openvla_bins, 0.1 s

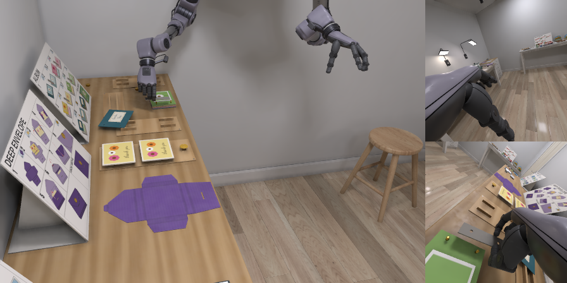R -259 -179 1679, -6 88 48, 15 48 -86, 10, tips 15 29 108, 22 62 110, 5 45 64, -12 41 58, -27 39 52. L 452 -250 1352, -2 100 2, -73 -3 68, 96, tips 15 12 123, 26 -105 124, 5 -106 125, -16 -106 122, -40 -102 103. Base. Camera 752, 3 -86 -50

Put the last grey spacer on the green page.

128 130 129 129 130 128 0 128 128 128 128 128 128 128 128 128 128 128 128 128 128 128 128 128 128 128 128 128 255 128 128 128 128 128 128 128 128 128 128 128 128 128 128 128 128 128 128
